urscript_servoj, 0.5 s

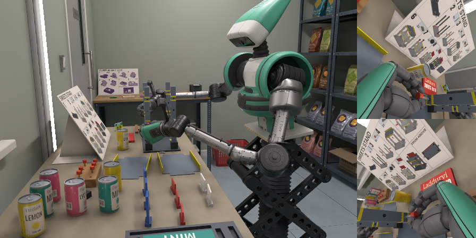R joints 18 64 -8 86 131 -60 29, 525 -315 950, -4 99 -9, 91 0 -42, 6, tips 15 36 123, 24 55 125, 6 57 125, -10 43 57, -22 42 51. L joints 25 28 -24 110 69 -44 76, 527 0 948, -1 -100 -2, -90 0 43, 6, tips 15 -35 124, 24 -55 126, 6 -55 125, -10 -43 56, -22 -42 51. Torso joints 221. Base. Camera 588 1253 1229, -14 -97 -20, -99 15 -2
servoj([0.3149, 1.1113, -0.1362, 1.4946, 2.2919, -1.0430, 0.5140]) # right
rq_move(240) # right
set_thumb([0.015, 0.036, 0.123]) # right
set_index([0.024, 0.055, 0.125]) # right
set_middle([0.006, 0.057, 0.125]) # right
set_ring([-0.010, 0.043, 0.057]) # right
set_little([-0.022, 0.042, 0.051]) # right
servoj([0.4317, 0.4916, -0.4185, 1.9187, 1.1993, -0.7596, 1.3345]) # left
rq_move(240) # left
set_thumb([0.015, -0.035, 0.124]) # left
set_index([0.024, -0.055, 0.126]) # left
set_middle([0.006, -0.055, 0.125]) # left
set_ring([-0.010, -0.043, 0.056]) # left
set_little([-0.022, -0.042, 0.051]) # left
set_torso([0.221])
set_base([0.000, 0.000, 0.0000])

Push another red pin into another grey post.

rq_move(255) # right
set_thumb([0.016, 0.042, 0.121]) # right
set_index([0.024, 0.052, 0.124]) # right
set_middle([0.006, 0.054, 0.123]) # right
set_ring([-0.011, 0.043, 0.057]) # right
set_little([-0.021, 0.042, 0.051]) # right
servoj([0.4410, 0.4719, -0.4356, 1.9165, 1.1655, -0.7582, 1.3572]) # left
rq_move(255) # left
set_thumb([0.015, -0.042, 0.122]) # left
set_index([0.022, -0.049, 0.124]) # left
set_middle([0.006, -0.053, 0.124]) # left
set_ring([-0.010, -0.043, 0.055]) # left
